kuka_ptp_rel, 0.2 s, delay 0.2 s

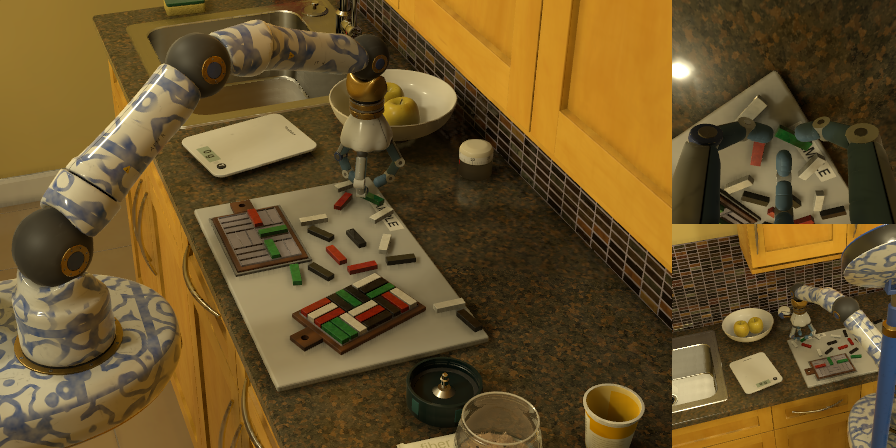R joints -29 51 -14 59 11 71 78, 616 221 30, 0 -1 -100, 48 -88 1, 28, tips 0 -21 132, 19 11 133, -19 11 133. Torso joints 525. Base. Camera 12 -1372 1056, 27 79 -54, 94 -33 -1

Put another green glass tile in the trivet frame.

PTP_REL {A1 0.03, A2 0.14, A3 0.04, A4 0.40, A5 0.04, A6 -0.54, A7 -0.09}
GRIP(27.9)
